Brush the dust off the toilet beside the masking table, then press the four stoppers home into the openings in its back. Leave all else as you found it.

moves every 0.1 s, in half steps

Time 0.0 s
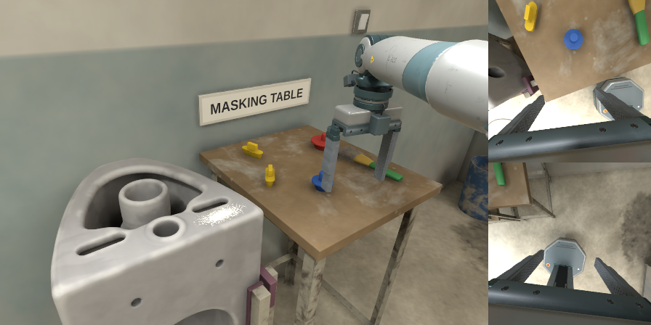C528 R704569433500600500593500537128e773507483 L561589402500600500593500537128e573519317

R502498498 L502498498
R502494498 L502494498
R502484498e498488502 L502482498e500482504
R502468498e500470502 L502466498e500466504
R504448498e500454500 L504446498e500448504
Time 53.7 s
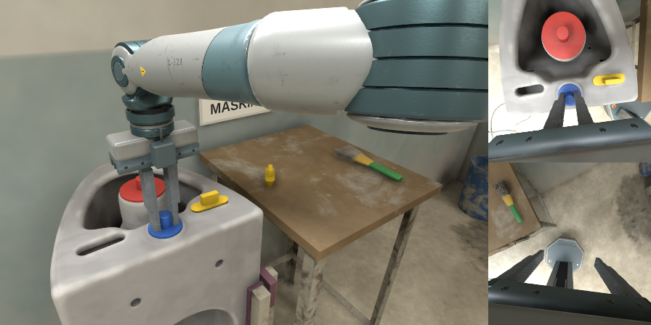C528 R689539440500600500600500505128e771478464 L468589362502600498582500558022e535509314

hold
hold
hold
hold
L504480500
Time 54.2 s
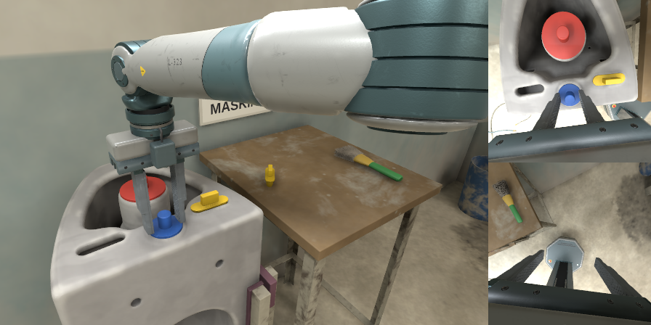C528 R689539440500600500600500505128e771478464 L467589362502600498582500558046e535509314

L506452506
L516428525500494500500
L534422553500486500503
L554436582500476500500
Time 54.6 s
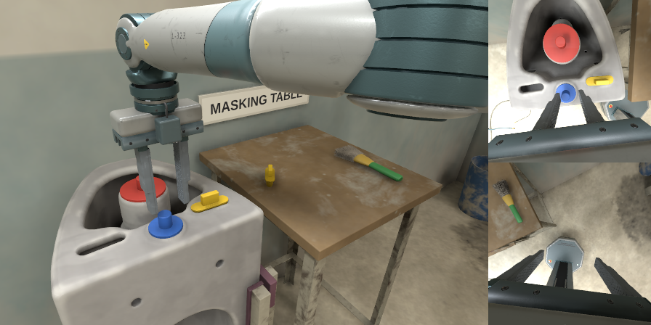C528 R689539440500600500600500505128e771478464 L470580367502600498579500561049e535506314

L568458607500468500505
L577478622502462500500
L583490628502460500500
L585496629502460500500
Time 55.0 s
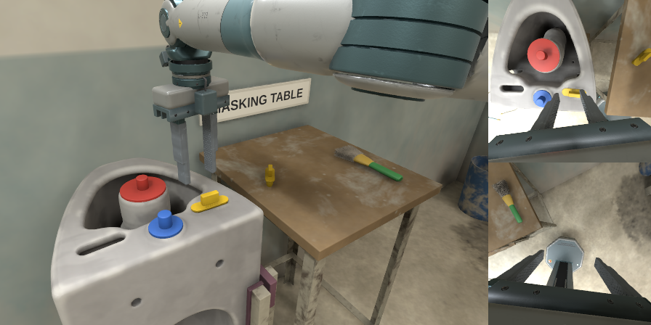C528 R689539440500600500600500505128e771478464 L481576386502600498566500575051e533503319

L587498631502460500503e474512558
L587498631502458500500e471520564
L588500633502458500500
L586500633502458500500
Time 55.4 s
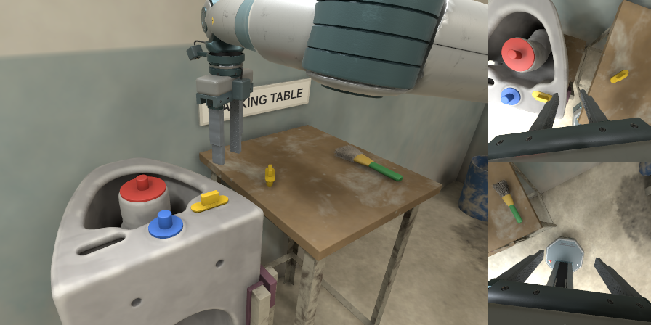C528 R689539440500600500600500505128e770478464 L494576406501600499548500588054e529505328

L587502631502460500503
L587504631502460500500
L587510631502460500500
L583524626500460500500
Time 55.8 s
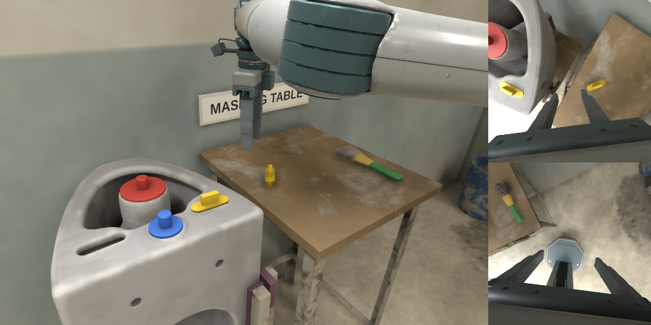C528 R689539440500600500600500505128e770478464 L507577427501600499528500596057e524510342

L581540624500460500503
L572564612500464502500
L563590595502470502500
L547598568502478502500
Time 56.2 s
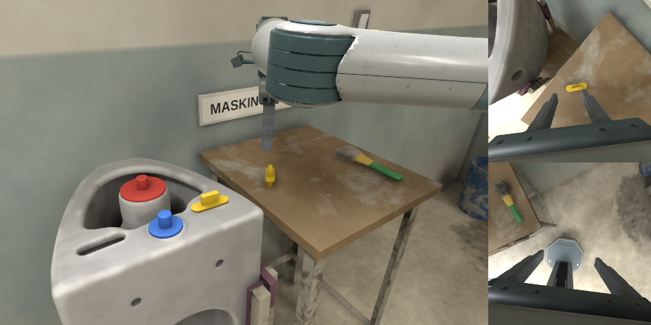C528 R689539440500600500600500505128e770477464 L517588444500600499510501600060e522518358

L531594540
L519570519
hold
hold
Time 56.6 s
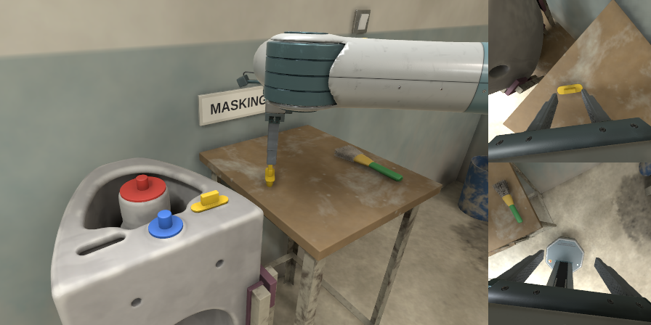C528 R689539440500600500600500505128e770477464 L520599448500600500506500600060e521521363

hold
hold
hold
L500524498
L500550498500498500500
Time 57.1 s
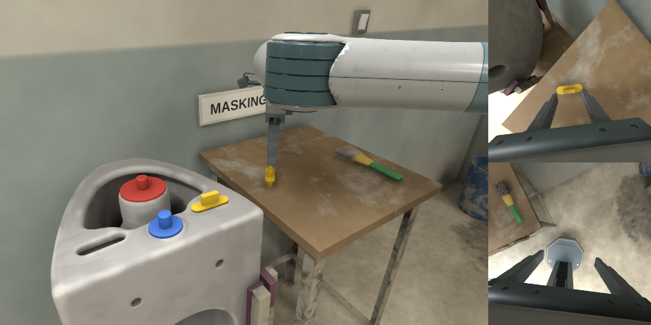C528 R689539440500600500600500505128e770477464 L520600448500600500506500600060e521521364

L500568498
L500566498
L500546498
L500526498
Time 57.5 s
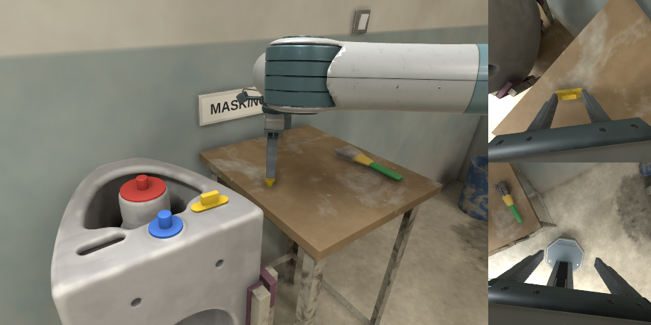C528 R689539440500600500600500505128e770477464 L520610448501600499505501600060e521523365

hold
L502500498502500500460
L502498498502500500460
L502498498500500500460
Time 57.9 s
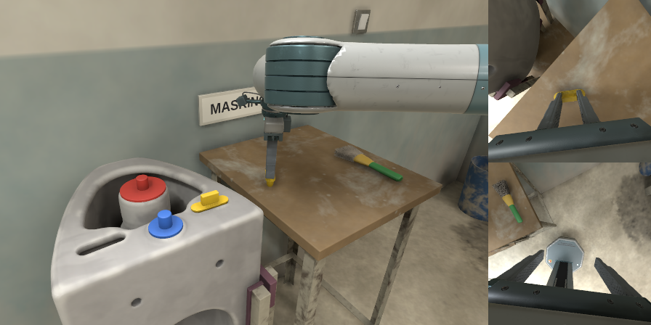C528 R689539440500600500600500505128e770477464 L520611448500600500505500600035e521523365

L500500498500500500490
L500500498500500500490
L502498498500500500490
hold
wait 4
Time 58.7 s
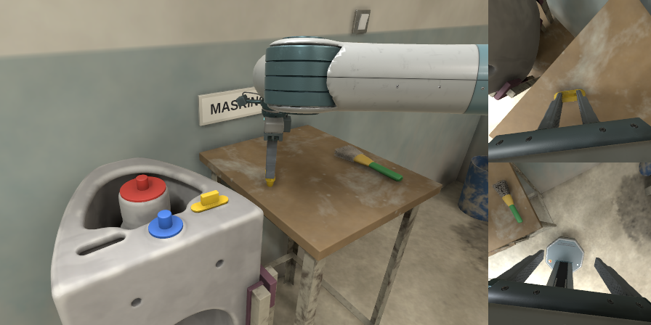C528 R689539440500600500600500505128e770477464 L520611448500600500505500600035e521523365

L500472498
L498442496
L495402490500502500500
L489374481500506500500
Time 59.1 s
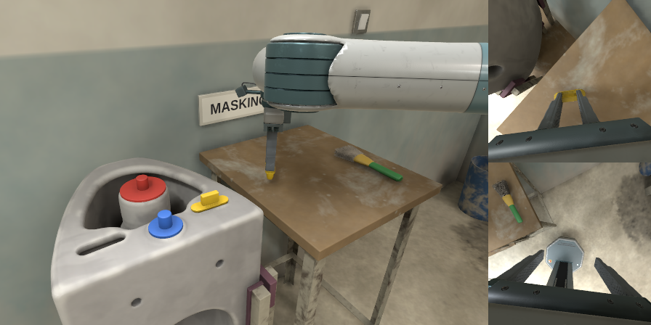C528 R689539440500600500600500505128e770477464 L519602448500600500505500600035e521522364

L478362468500508500500
L467362453500512500500e501474456
L451376434500516500500
L438394417500522500500
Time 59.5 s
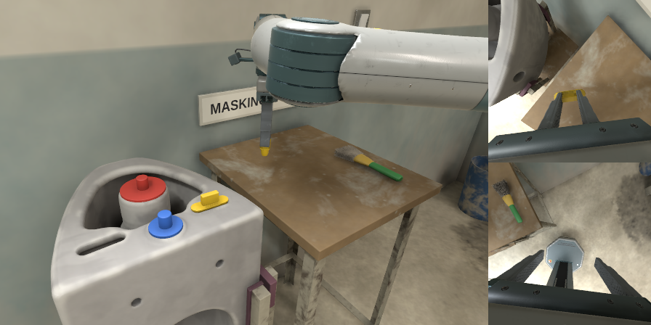C528 R689539440500600500600500505128e770478464 L513582441500600500512500599035e522517357

L425420400500526500500
L416444390500528500500
L410466385500530502500
L407480381500530502500e518472425
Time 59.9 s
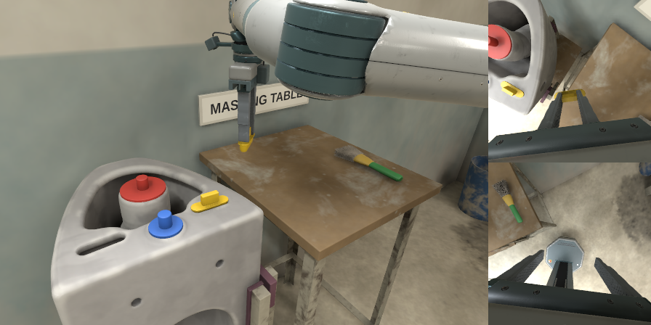C528 R689539440500600500600500505128e770478464 L500574424501600500527499596035e524510344

L407488381500530502500
L407492379500532500500
L405494379498532502500
L405494379498532502500
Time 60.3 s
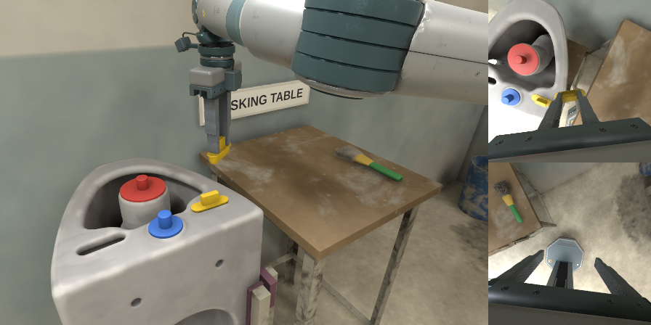C528 R689539440500600500600500505128e771478464 L486573406501600500543499590035e527507333

L405494379500532502500
L405494377500532502500
L405494377500532502500
L407494377500532502500
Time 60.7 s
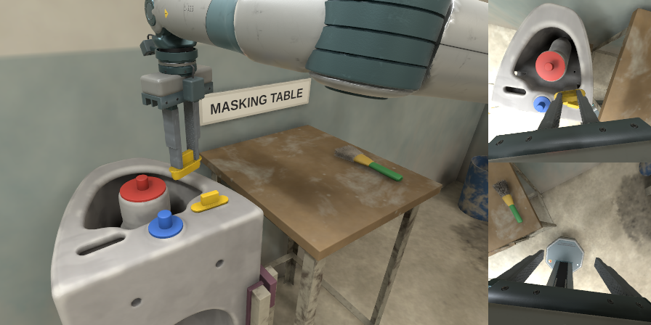C528 R689539440500600500600500505128e771478464 L471572388501600501557499582035e530505326

L407494379500530502500
L407494379500530502500
L407496379498532502500
L407498381498532502500
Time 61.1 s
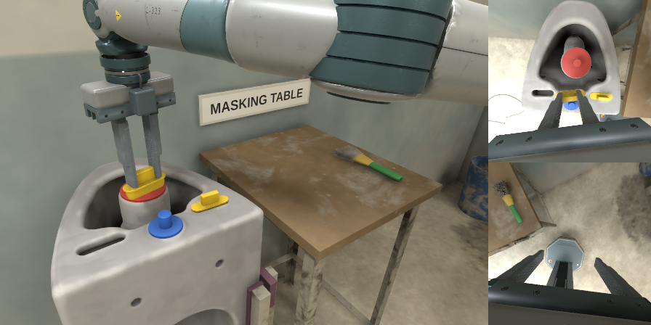C528 R689539440500600500600500505128e771478464 L456572369501600501570499571035e530506326

L412514387498530502500
L421532400500526502500
L443548426498520502500
L465554453
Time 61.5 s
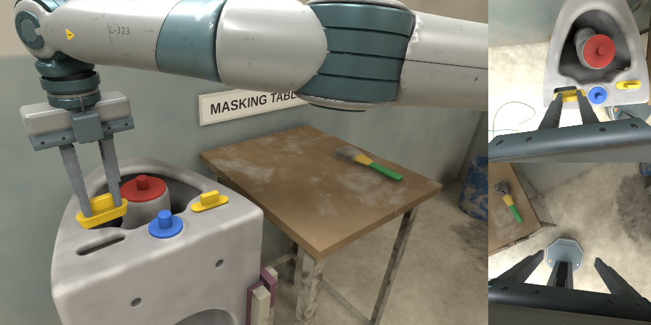C528 R689539440500600500600500505128e771478464 L444577355501600501579499561035e527510333

L484542477
L495524490
L500508496500502502500
hold
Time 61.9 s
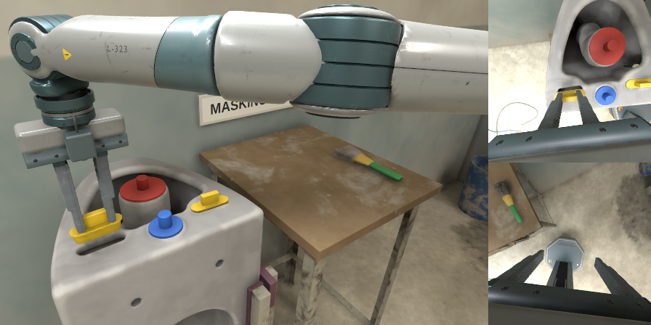C528 R689539440500600500600500505128e771478464 L443582353500600500580500560035e526513334

hold
hold
L502492496506502504500
L505490492510502507500
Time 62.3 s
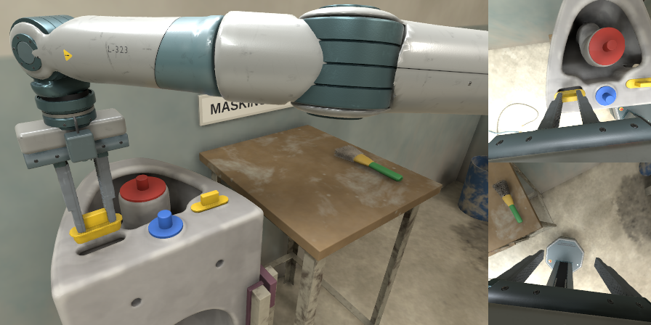C528 R689539440500600500600500505128e771478464 L442582353499600501581500559035e526513334

L505498490509502509500
L507512492508502507500
L504530494
L504542498
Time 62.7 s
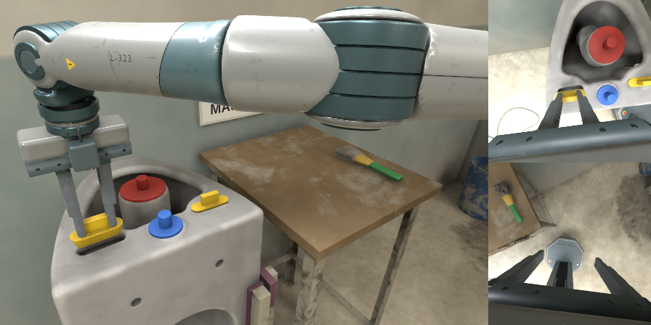C528 R689539440500600500600500505128e771478464 L443584352496600505581501558035e528513327

L502544498
L504542500
L504538498
L504534496
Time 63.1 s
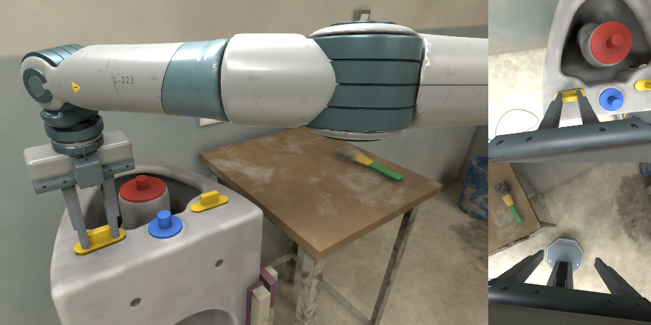C528 R689539440500600500600500505128e771478464 L443590352495600506581501559035e528516327

L502526494
L502522494
hold
hold
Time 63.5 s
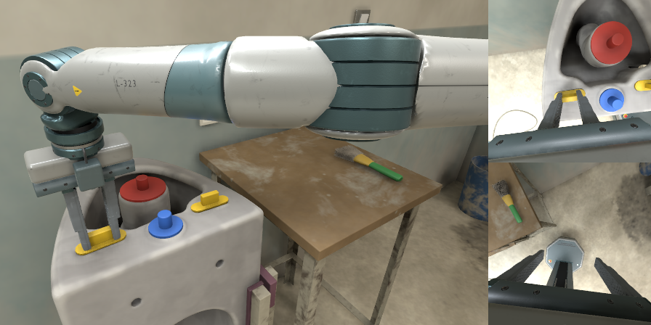C528 R690539440500600500600500505128e770478465 L443590353496600507581499559035e528517328

hold
hold
L502508494
L503496492
L503494492
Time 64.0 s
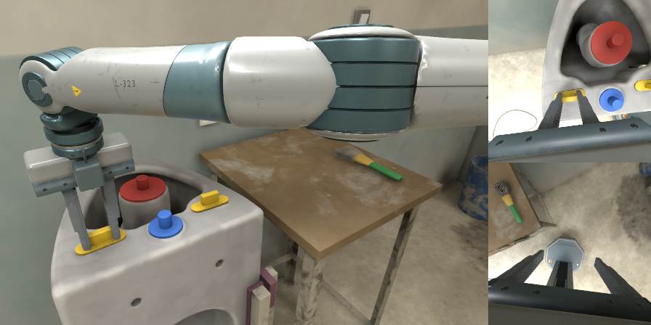C528 R689539440500600500600500505128e770478465 L443590353496600506581499559035e528517328

hold
hold
hold
hold
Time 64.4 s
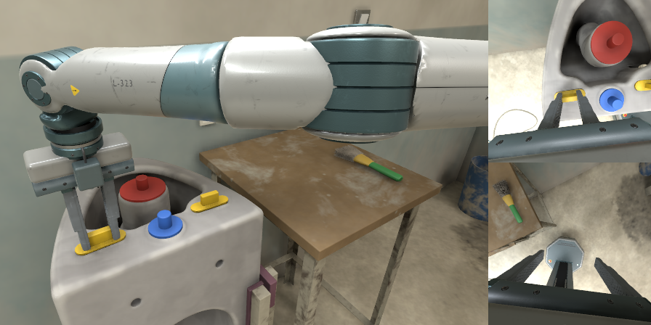C528 R689539440500600500600500505128e771478464 L443590353496600506581500559035e528516327

hold
L504496498500500500500
hold
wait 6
L502496498500500500524
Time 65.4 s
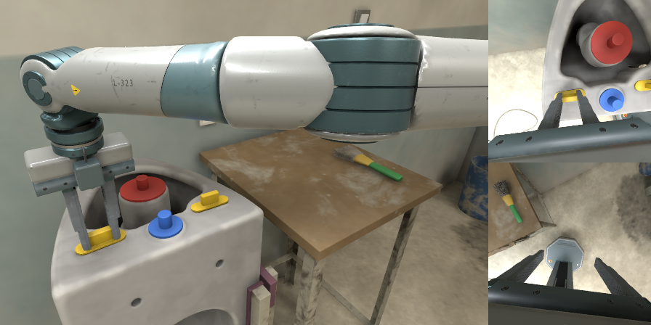C528 R689539440500600500600500505128e771478464 L443590353496600506581500559035e528516327

hold
hold
hold
hold
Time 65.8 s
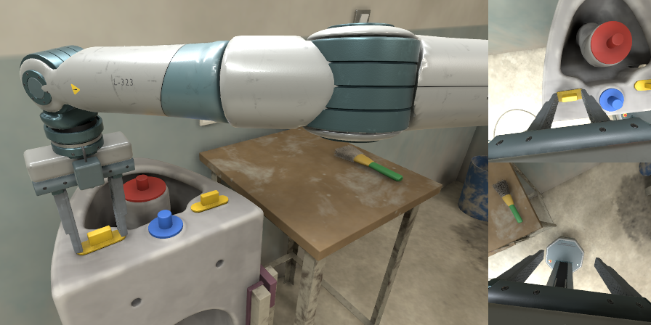C528 R689539440500600500600500505128e771478464 L443590353496600506581500559059e528516327

L502482496
L502456494500502502515
L507424486
L516398479500502502535
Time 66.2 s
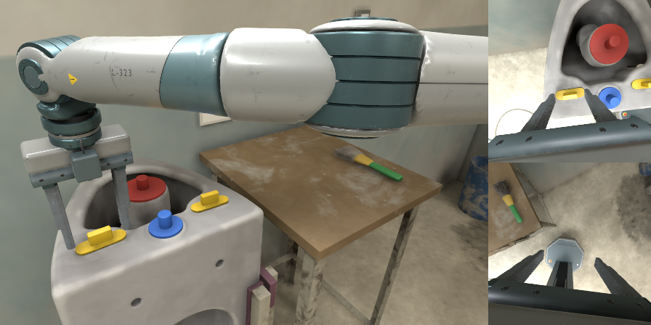C528 R689539440500600500600500505128e771478464 L443586352496600505581500558074e528514326

L529386462500500500500
L540390443500500500525
L545408435
L545430439
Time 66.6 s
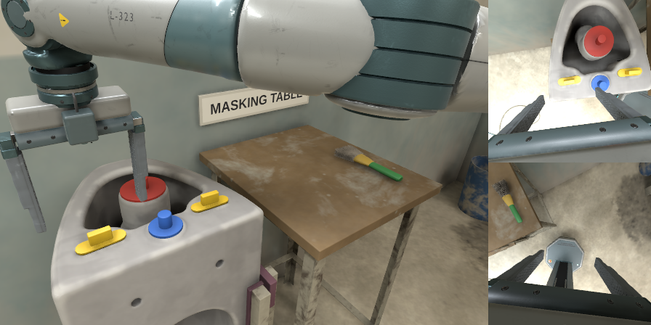C528 R689539440500600500600500505128e771478464 L448569345495600505581501558128e533507318

L533454454
hold
L511488489
hold
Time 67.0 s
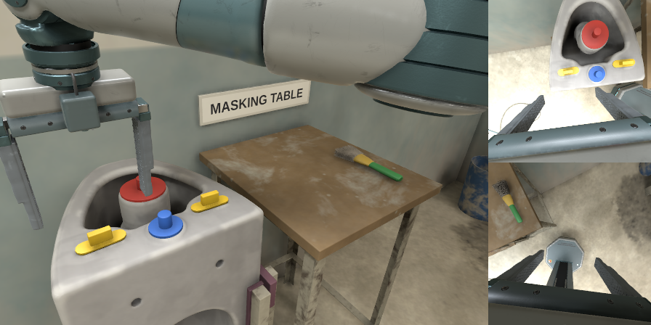C528 R689539440500600500600500505128e771478464 L451564340495600505581501558128e536504313

hold
hold
hold
hold
